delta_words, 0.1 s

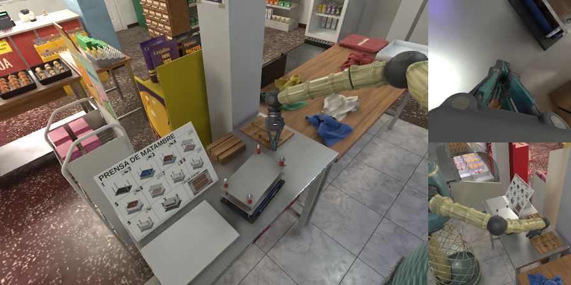R 231 826 818, -3 87 -49, -100 0 6, 0. Base. Camera 1722, -5 69 73, 100 8 0

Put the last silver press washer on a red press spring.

R up 3 near 2 tipnear 1 B500500500
